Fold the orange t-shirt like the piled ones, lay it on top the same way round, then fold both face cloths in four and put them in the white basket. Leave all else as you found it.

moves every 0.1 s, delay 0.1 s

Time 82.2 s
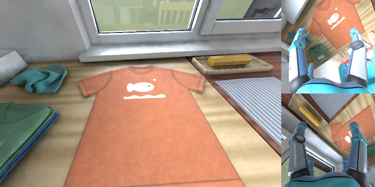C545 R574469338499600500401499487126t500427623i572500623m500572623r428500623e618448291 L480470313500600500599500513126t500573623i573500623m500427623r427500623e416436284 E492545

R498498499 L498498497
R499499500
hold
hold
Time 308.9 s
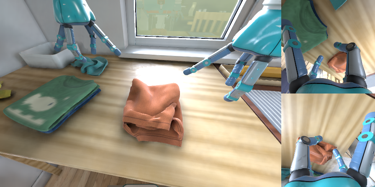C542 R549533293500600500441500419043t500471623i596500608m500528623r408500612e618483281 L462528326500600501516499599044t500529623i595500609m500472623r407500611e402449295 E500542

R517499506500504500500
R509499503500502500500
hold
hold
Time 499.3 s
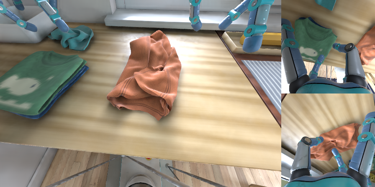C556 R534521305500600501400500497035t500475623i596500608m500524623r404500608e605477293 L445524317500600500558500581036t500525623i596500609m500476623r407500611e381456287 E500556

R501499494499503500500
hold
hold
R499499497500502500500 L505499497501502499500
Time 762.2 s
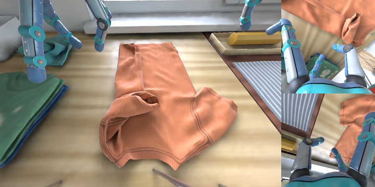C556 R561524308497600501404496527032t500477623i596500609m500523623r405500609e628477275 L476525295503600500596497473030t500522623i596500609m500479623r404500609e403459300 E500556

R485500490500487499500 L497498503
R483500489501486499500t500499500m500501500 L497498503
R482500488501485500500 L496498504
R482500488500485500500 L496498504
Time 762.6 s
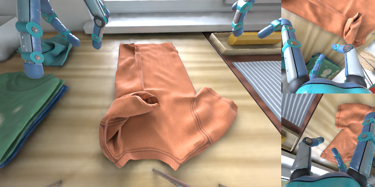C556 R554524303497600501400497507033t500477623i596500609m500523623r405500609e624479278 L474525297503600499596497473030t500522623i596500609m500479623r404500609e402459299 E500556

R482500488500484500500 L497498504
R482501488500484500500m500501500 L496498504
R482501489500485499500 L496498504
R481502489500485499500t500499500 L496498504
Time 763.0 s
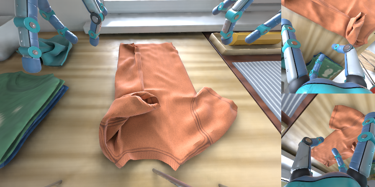C556 R546525299498600500401498484034t500476623i596500609m500524623r405500609e619481283 L473524299503600499596497473030t500522623i596500609m500479623r404500609e400459299 E500556

R481502489500485500500 L496498505
R482502489500485500500 L496498505
R482502490501485500500 L497498505
R481503490500484500500m500501500 L496498505
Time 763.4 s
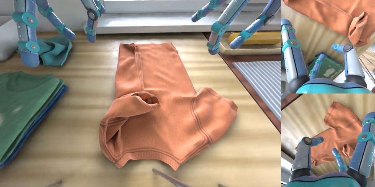C556 R538526294498600500408499462035t500475623i596500609m500524623r405500609e611483288 L471524301503600499596497473030t500522623i596500609m500479623r404500609e398458298 E500556

R481503490500485500500 L496498505
R481503490500485499500 L496498505
R481503491501485499500 L496498505
R481503491501485500500t500499500 L496499505
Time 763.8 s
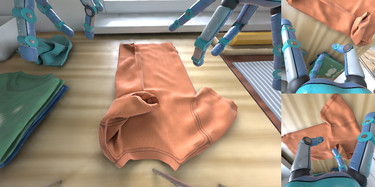C556 R530528291500600500419500442036t500475623i596500609m500525623r405500609e603485292 L469524304503600499596497473030t500522623i596500609m500479623r404500609e397458297 E500556

R481504490500485500500 L496499505
R481504491500485500500 L496499505
R480504492500485500500 L496498506
R480504491500485500500 L496498506m500499500
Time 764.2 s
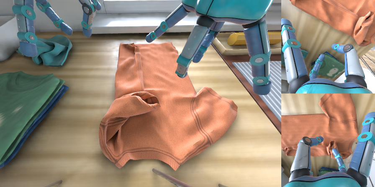C556 R521531287500600500434500425037t500475623i596500609m500525623r405500609e594486296 L468524307503600499596497473030t500522623i596500609m500479623r404500609e396458297 E500556

R478505490500484500500 L496499506
R476506491500485500500 L495499506
R475508491500485500500 L494499506
R476509491500485501500 L495499506t500501500
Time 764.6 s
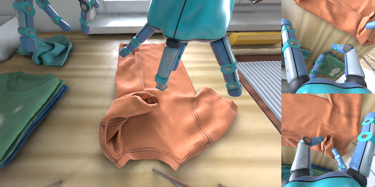C556 R511534284500600500453500412037t500475623i596500609m500525623r405500609e583487298 L466524310503600499596497473031t500522623i596500609m500478624r404500609e394458296 E500556

R477511491500484501500 L496499506
R479512493501485500500 L496498507
R484514494501485500500 L496498507
R488516496500486501500 L497499507t500501500m500499500
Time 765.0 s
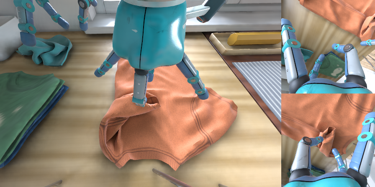C556 R501539281500600500475500403037t500475623i596500609m500525623r405500609e572489299 L464523313503600499596497473032t500523623i596500609m500478624r404500609e393458295 E500556

R493519498500491501500 L499499507
R496521498 L500499507m500499500
R498519499 L500499506
R499515499 L500499504
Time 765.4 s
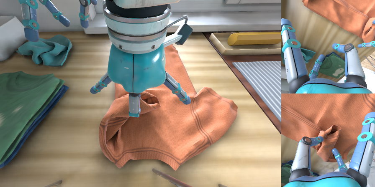C556 R499548280500600500486500401037t500475623i596500609m500525623r405500609e569492297 L463524316503600499596497473033t500523623i596500609m500477624r404500609e393458295 E500556

R500508499
hold
R500499499
hold
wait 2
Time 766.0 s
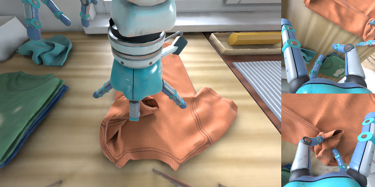C556 R499552280500600500486500401037t500475623i596500609m500525623r405500609e569495297 L463524317503600499596497473034t500524623i596500609m500477624r404500609e394459296 E500556

Rt500504499m500495499
Rt500508497i497500503m500489496r501500501
Rt500512495i495500504m500483493r504500503
Rt500509497i495500504m500488495r507500505
Rt500510496i495500504m500487494
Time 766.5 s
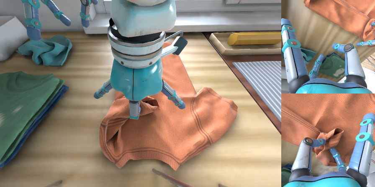C556 R499552280500600500486500401015t500484620i593500612m500513619r407500612e569495297 L463524317503600499596497473034t500524623i596500609m500477624r404500609e394459296 E500556

Ri495500504m500492497r505500504
Rt500508496i494500504m500490495r506500504
Rt500504499i494500504m500495498
Rt500507498i494500504m500491496r506500503
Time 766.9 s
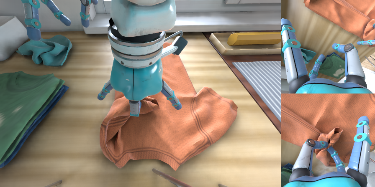C556 R499552280500600500486500401001t500491618i586500616m500505616r415500617e569495297 L463524317503600499596497473034t500524623i596500609m500477624r404500609e394459296 E500556

Ri494500503r506500503
Rt500510495i495500503m500488494r506500503
Rt500509496m500490496r506500503
Rt500512494i496500502m500487493
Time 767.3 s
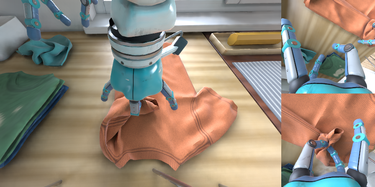C556 R499552280500600500486500401000t500491620i580500620m500504617r421500620e569495297 L463524317503600499596497473034t500524623i596500609m500477624r404500609e394459296 E500556

Ri498500501
Rt500513493m500484490
Rt500513492i499500500m500484489
hold
Rt500514491i498500500m500483488
Ri498500501
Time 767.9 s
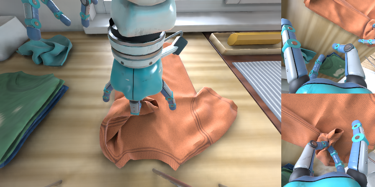C556 R499552280500600500486500401000t500492621i576500621m500505619r425500622e569495297 L463524317503600499596497473034t500524623i596500609m500477624r404500609e394459296 E500556

hold
hold
hold
hold
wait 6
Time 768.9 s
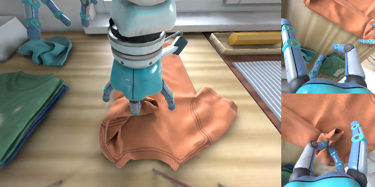C556 R499552280500600500486500401000t500492621i575500622m500505620r425500622e569495297 L463524317503600499596497473034t500524623i596500609m500477624r404500609e394459296 E500556

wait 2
R502498499499501500500
R504497498
R506497497499502500500
R508496496499503499500
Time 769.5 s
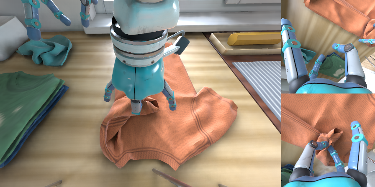C556 R499551280500600499485499401000t500492621i575500622m500505620r425500622e570495297 L463524317503600499596497473034t500524623i596500609m500477624r404500609e394459296 E500556

R510497495498504499500
R512497495498504500500
R512498494498504500500
R512499495499505499500
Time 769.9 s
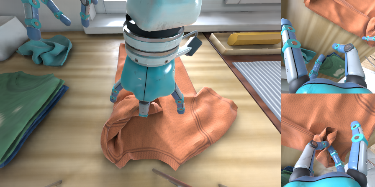C556 R504550278500600497480497402000t500492621i575500622m500505620r425500622e574495296 L463524317503600499596497473034t500524623i596500609m500477624r404500609e394459296 E500556

R511501495499505499500
R511503494499504500500
R510503495499503500500
R509503496499503500500
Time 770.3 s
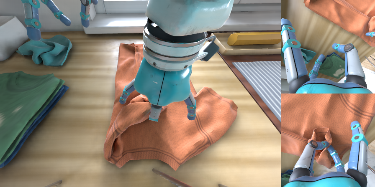C556 R509551276500600495473495404000t500492621i575500622m500505620r425500622e579496295 L463524317503600499596497473034t500524623i596500609m500477624r404500609e394459296 E500556

R506503497500503500500
R504502497500502500500
hold
R501499499
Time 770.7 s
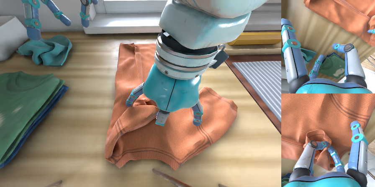C556 R511553274500600495469495405000t500492621i575500622m500506620r425500622e582498294 L463524317503600499596497473034t500524623i596500609m500477624r404500609e394459296 E500556

hold
hold
hold
hold
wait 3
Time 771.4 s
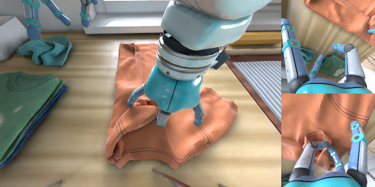C556 R512553274500600494469495405000t500493621i575500622m500506620r425500622e582498294 L463524317503600499596497473034t500524623i596500609m500477624r404500609e394459296 E500556

hold
Rm500482487
hold
hold
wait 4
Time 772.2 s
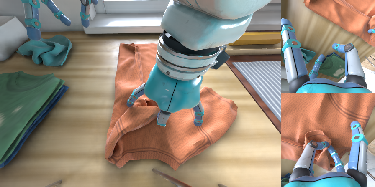C556 R512553274500600494469495405000t500493621i575500622m500506620r425500622e582498294 L463524317503600499596497473034t500524623i596500609m500477624r404500609e394459296 E500556

hold
hold
hold
hold
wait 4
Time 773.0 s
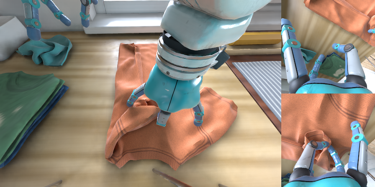C556 R512553274500600494469495405000t500493621i575500622m500506620r425500622e582498294 L463524317503600499596497473034t500524623i596500609m500477624r404500609e394459296 E500556

hold
hold
hold
hold
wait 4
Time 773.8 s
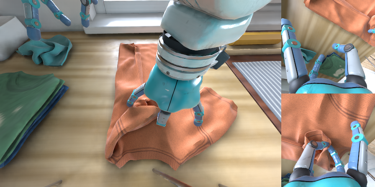C556 R512553274500600494469495405000t500493621i575500622m500506620r425500622e582498294 L463524317503600499596497473034t500524623i596500609m500477624r404500609e394459296 E500556

hold
hold
hold
hold
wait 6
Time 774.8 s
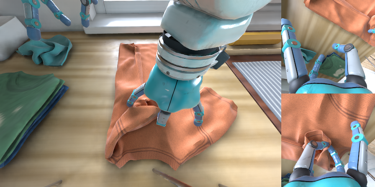C556 R512553274500600494469495405000t500493621i575500622m500506620r425500622e582498294 L463524317503600499596497473034t500524623i596500609m500477624r404500609e394459296 E500556

hold
hold
hold
hold
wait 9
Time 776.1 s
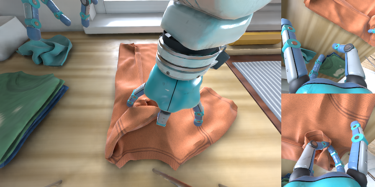C556 R512553274500600494469495405000t500493621i575500622m500506620r425500622e582498294 L463524317503600499596497473034t500524623i596500609m500477624r404500609e394459296 E500556

hold
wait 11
R501500499t500513492i501500499m500483488r499500500
R502501500t500506496i508500496m500490494r493500496
R503501500t500495500i514500492m500504500r486500492
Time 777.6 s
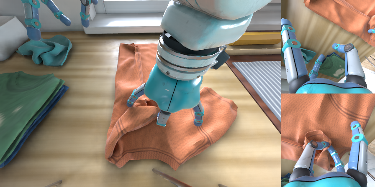C556 R512553274500600494469495405000t500493621i575500622m500506620r424500622e582498294 L463524317503600499596497473034t500524623i596500609m500477624r404500609e394459296 E500556

R503501499t500492502i514500492m500510503r485500490
R502501499t500485503i511500492m500518504
R502500499t500489502i510500492m500514503r491500493
Rm500508501r495500496
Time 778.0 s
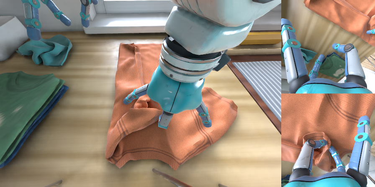C556 R513554274500600494469495405016t500484623i590500614m500514622r410500613e583498294 L463524317503600499596497473034t500524623i596500609m500477624r404500609e394459296 E500556

Rt500499500
Rr498500498
hold
Rr499500499
Rm500499500 Lt500499500
R500493500500501500500 L502499501
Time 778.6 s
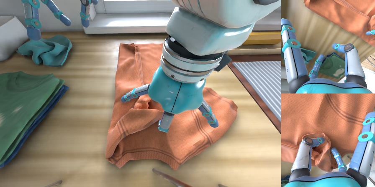C556 R513554274500600494469495405030t500478623i596500608m500522623r404500608e583498294 L463524317503600499596497473034t500524623i596500609m500477624r404500609e394459296 E500556

R500485500501502500500t500501500 L505500503m500502499
R500478500501504500500m500499500 L508502504t500495498m500508497r501500501
R499474500501505500500 L509504504t500497500m500504500r499500500
R499478500501507499500t500505498i499500501m500493498r500500501 L510505505500499500500t500495498m500506498r501500501
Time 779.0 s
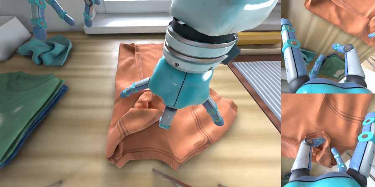C556 R513549275500600495466495406028t500479623i596500608m500521623r404500608e583496295 L465524318503600499596497473029t500522623i596500609m500479623r404500609e396459297 E500556

R498484501501510499500t500503500i500500501m500497500 L512505506t500499501m500500501r500500499
R496490501501513500500t500505498i499500501m500493497r501500501e496503499 L512505506501498500500t500498499m500504499r501500500
R494495501501514500500t500501501i499500500m500500501r501500500 L511505506501496501500t500493497i498500502m500510495r501500501
R492497501500515500500t500503499m500495498r501500501 L510505506500496501500t500499500i500500499m500502500r497500498
